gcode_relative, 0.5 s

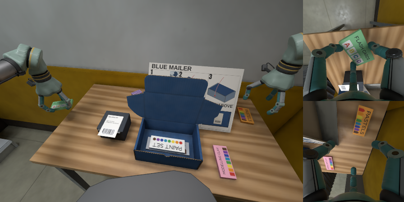R 463 -529 944, 0 1 -100, -63 -78 0, 100, tips 0 -58 146, 50 29 146, -50 29 146. L 606 366 888, 0 0 -100, 99 16 0, 65, tips 0 48 147, 31 -19 145, -32 -19 146. Base. Camera 109 -11 1322, 74 -9 -67, -12 -99 0

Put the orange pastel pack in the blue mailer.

T1 G91 G1 X40.1 Y-37.1 Z-81.2 A0.0 B0.1 C10.9 S100.1
T2 G91 G1 X0.0 Y-0.3 Z0.1 A0.0 B0.0 C0.0 S49.7
